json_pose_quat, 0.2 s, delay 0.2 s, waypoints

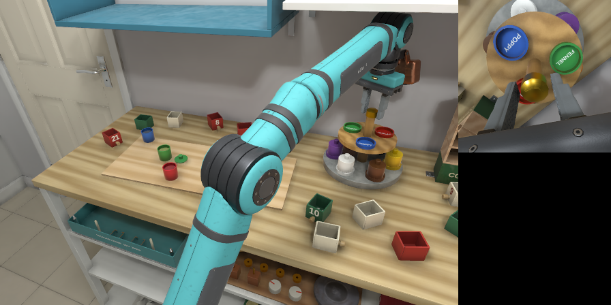R 693 -565 196, 0 0 -100, 78 63 0, 41. Camera -154 -244 641, 82 10 -57, 8 -100 -6
{"arm": {"position": [0.693, -0.565, 0.196], "rotation": [0.002, -0.430, -0.903, -0.001], "gripper": 0.041}}

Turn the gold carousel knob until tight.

{"arm": {"rotation": [0.001, 0.093, -0.996, -0.001]}}
